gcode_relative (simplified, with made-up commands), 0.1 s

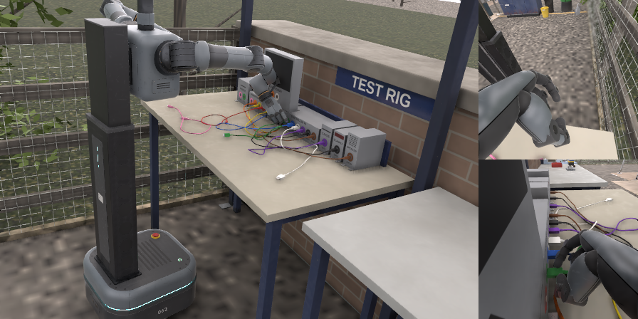R 657 -201 885, 53 -23 -82, -49 -87 -7, 1, tips 11 33 108, 25 56 112, 6 45 63, -14 43 57. L 287 408 986, -1 48 -88, 94 31 16, 17, tips 17 -23 108, 26 -69 109, 6 -44 75, -13 -40 67. Base. Camera -772 -1588 1568, 59 70 -41, 78 -62 7

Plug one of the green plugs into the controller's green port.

T1 G91 G1 X0.0 Y0.0 Z0.0 A0.0 B0.0 C0.0 S0.0
T1 M100 (thumb) -1.8 -6.5 5.4
T1 M100 (index) 0.0 5.9 5.1
T1 M100 (middle) 0.0 -1.0 2.9
T1 M100 (ring) 0.0 -0.9 2.0
T2 G91 G1 X4.6 Y-23.9 Z-2.4 A0.3 B0.3 C4.3 S17.1
